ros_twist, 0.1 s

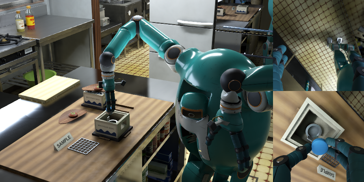R 303 -390 151, 4 11 -99, 30 95 12, 26, tips 0 -21 145, 12 22 147, -12 23 147. L 280 338 295, 0 0 -100, 0 -100 0, 126, tips 0 75 145, 12 -74 147, -12 -74 147. Base. Camera 984 972 896, -48 -78 -40, -85 52 -1

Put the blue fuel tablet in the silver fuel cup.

right_twist: {linear: {x: -0.028, y: -0.007, z: -0.028}, angular: {x: 0.00, y: 0.00, z: 0.00}}
right_gripper: {position: 0.012}
right_thumb: {thumb_x: 0.000, thumb_y: 0.000, thumb_z: 0.000}
right_index: {index_x: 0.000, index_y: 0.000, index_z: 0.000}
right_middle: {middle_x: 0.000, middle_y: 0.000, middle_z: 0.000}
left_twist: {linear: {x: 0.000, y: 0.000, z: 0.000}, angular: {x: 0.00, y: 0.00, z: 0.00}}
left_gripper: {position: 0.126}
left_thumb: {thumb_x: 0.000, thumb_y: 0.000, thumb_z: 0.000}
left_index: {index_x: 0.000, index_y: 0.000, index_z: 0.000}
left_middle: {middle_x: 0.000, middle_y: 0.000, middle_z: 0.000}
cmd_vel: {linear: {x: 0.000, y: 0.000}, angular: {z: 0.00}}
